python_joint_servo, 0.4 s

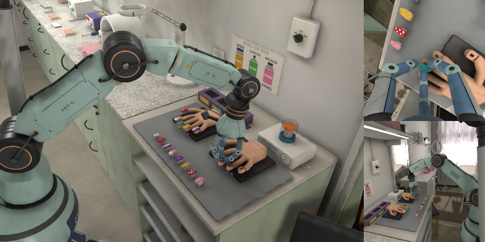R joints -2 40 68 -5 76 -18, 547 1 956, -21 -9 -97, 90 37 -23, 20, tips 0 -21 147, 15 7 148, -15 7 148. Torso joints 255. Base. Camera 287 -707 1619, 15 80 -58, 98 -18 -1
arm.servo_j([-0.041, 0.690, 1.185, -0.094, 1.331, -0.313])
arm.gripper.move(0.020)
arm.move_thumb(0.000, -0.021, 0.147)
arm.move_index(0.015, 0.007, 0.148)
arm.move_middle(-0.015, 0.007, 0.148)
torso.move(0.255)
base.move(0.000, 0.000, 0.000)

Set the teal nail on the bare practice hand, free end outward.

arm.servo_j([-0.041, 0.692, 1.188, -0.095, 1.326, -0.313])
arm.gripper.move(0.017)
arm.move_thumb(0.000, -0.022, 0.146)
arm.move_index(0.013, 0.007, 0.147)
arm.move_middle(-0.013, 0.007, 0.147)
